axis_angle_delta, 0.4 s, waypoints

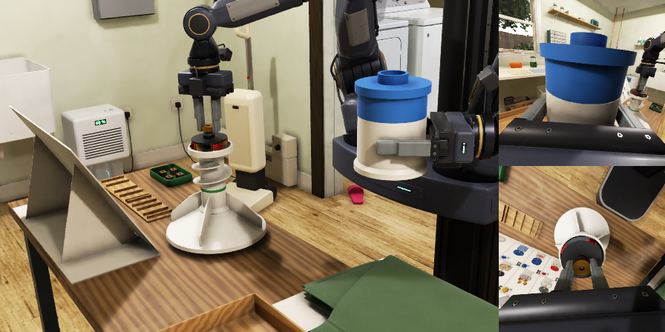R 487 -228 1008, 0 0 -100, -54 84 0, 27. L 461 270 1091, 73 -68 0, -68 -73 0, 98. Base. Camera 1086 877 1356, -50 -80 -34, -83 55 -5

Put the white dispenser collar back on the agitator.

right position: 0.0 -0.1 0.0; rotation: -0.76 0.50 0.42 0.2; gripper: 4.2
left position: 0.0 0.0 0.1; gripper: 8.8
base: 0.0 0.0 0.0
